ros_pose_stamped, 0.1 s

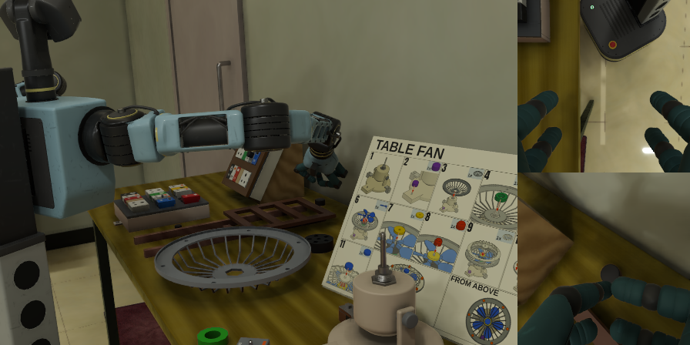R 619 -344 77, 55 38 -74, 20 -92 -33, 0, tips 1 1 132, 19 13 106, -19 12 106, -19 -13 105. L 293 286 150, -13 -23 -97, -87 50 0, 78, tips 19 47 131, 19 -47 131, -19 -47 131, -19 47 131. Base. Camera -726 -1148 481, 78 58 -23, 59 -81 -6
right_pose: {position: {x: 0.6194, y: -0.3441, z: 0.0769}, orientation: {x: -0.932, y: -0.045, z: -0.303, w: 0.192}}
right_gripper: {position: 0.0000}
right_thumb: {thumb_x: 0.0014, thumb_y: 0.0012, thumb_z: 0.1317}
right_index: {index_x: 0.0186, index_y: 0.0130, index_z: 0.1058}
right_middle: {middle_x: -0.0186, middle_y: 0.0125, middle_z: 0.1056}
right_ring: {ring_x: -0.0186, ring_y: -0.0127, ring_z: 0.1055}
left_pose: {position: {x: 0.2928, y: 0.2856, z: 0.1502}, orientation: {x: 0.496, y: -0.858, z: 0.066, w: 0.114}}
left_gripper: {position: 0.0780}
left_thumb: {thumb_x: 0.0190, thumb_y: 0.0474, thumb_z: 0.1311}
left_index: {index_x: 0.0186, index_y: -0.0468, index_z: 0.1309}
left_middle: {middle_x: -0.0186, middle_y: -0.0473, middle_z: 0.1310}
left_ring: {ring_x: -0.0186, ring_y: 0.0469, ring_z: 0.1313}
base: {forward: 0.0000, left: 0.0000, turn_left: 0.000}

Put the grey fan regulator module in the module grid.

right_pose: {position: {x: 0.6109, y: -0.3503, z: 0.0921}, orientation: {x: -0.933, y: -0.046, z: -0.301, w: 0.193}}
right_thumb: {thumb_x: 0.0014, thumb_y: 0.0011, thumb_z: 0.1316}
right_index: {index_x: 0.0186, index_y: 0.0133, index_z: 0.1063}
right_middle: {middle_x: -0.0186, middle_y: 0.0129, middle_z: 0.1060}
right_ring: {ring_x: -0.0186, ring_y: -0.0126, ring_z: 0.1060}
left_pose: {position: {x: 0.2930, y: 0.2857, z: 0.1500}, orientation: {x: 0.496, y: -0.859, z: 0.066, w: 0.113}}
left_gripper: {position: 0.0784}
left_thumb: {thumb_x: 0.0190, thumb_y: 0.0475, thumb_z: 0.1311}
left_index: {index_x: 0.0186, index_y: -0.0471, index_z: 0.1309}
left_middle: {middle_x: -0.0186, middle_y: -0.0474, middle_z: 0.1311}
left_ring: {ring_x: -0.0186, ring_y: 0.0463, ring_z: 0.1313}
base: {forward: 0.0001, left: 0.0000, turn_left: 0.000}
